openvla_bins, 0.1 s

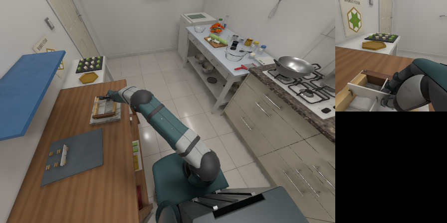R -488 -94 909, -62 50 60, -18 -84 52, 0, tips 14 39 125, 24 52 125, 6 53 125. Base. Camera 753, 0 -58 -81

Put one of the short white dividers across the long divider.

128 129 130 129 128 128 0 128 128 128 128 128 128 128 128 128 128 128 128
